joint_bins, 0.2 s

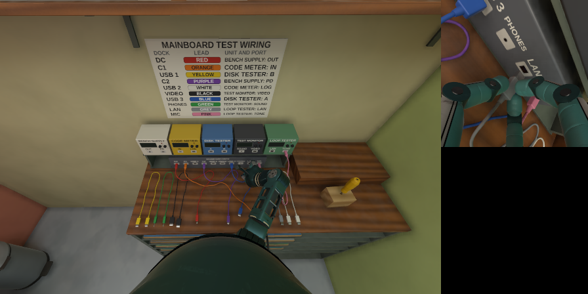R joints 31 19 78 43 -92 17, 587 -155 62, 78 -2 -63, 30 -87 39, 11, tips 0 -16 152, 9 5 149, -13 8 153. Torso joints 766. Base. Head 0 50. Camera 107 0 807, 64 0 -77, 0 -100 0

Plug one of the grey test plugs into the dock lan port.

127 129 124 129 133 127 0 128 128 128 128 128 128 128 128 128 128 128 128 128 128 128
